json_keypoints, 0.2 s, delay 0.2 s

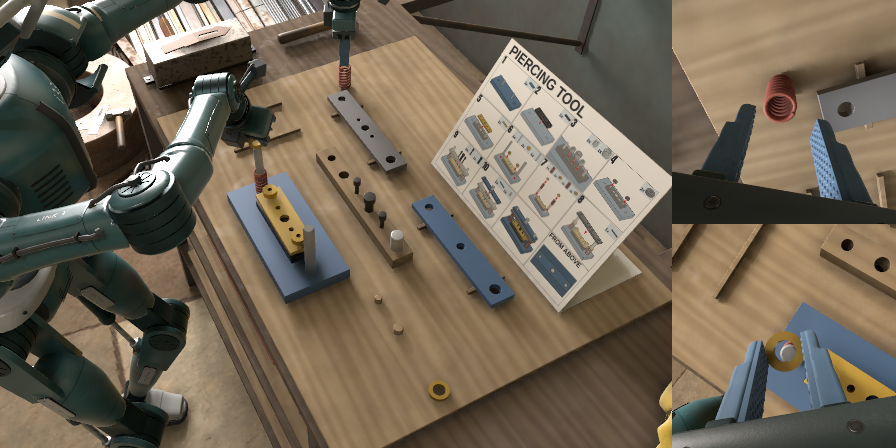R 395 181 183, 14 48 -87, 97 -26 1, 27. L 542 548 107, 0 0 -100, 0 -100 0, 44. Base. Camera 605 -768 1065, -4 65 -76, 100 6 -1
{"right": {"points": [378.6, 123.4, 286.7, 372.4, 186.9, 182.4, 417.5, 174.8, 182.9]}, "left": {"points": [541.4, 548.8, 227.0, 541.7, 516.6, 107.1, 541.5, 580.2, 106.9]}, "base": [0.0, 0.0, 0.000]}

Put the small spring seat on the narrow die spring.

{"right": {"points": [378.8, 120.4, 283.3, 385.5, 181.4, 179.7, 404.8, 176.2, 179.8]}, "left": {"points": [541.5, 548.8, 227.3, 541.8, 516.6, 107.4, 541.7, 580.2, 107.2]}, "base": [0.0, 0.1, 0.000]}
